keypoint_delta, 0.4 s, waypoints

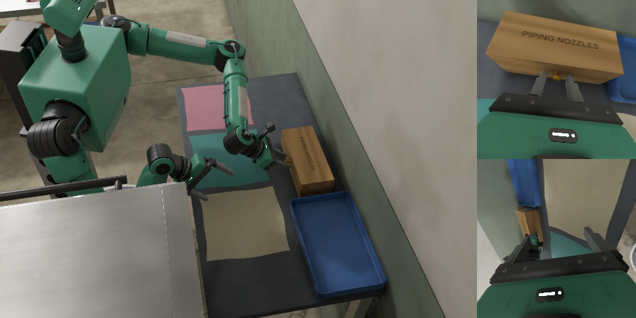R -70 1134 890, 71 69 12, -65 71 -25, 110. L 150 1213 1052, 76 64 15, 18 2 -98, 40. Base. Camera 2126, 0 75 66, 100 0 0

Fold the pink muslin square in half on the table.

R500500500 L476485496 B500500500
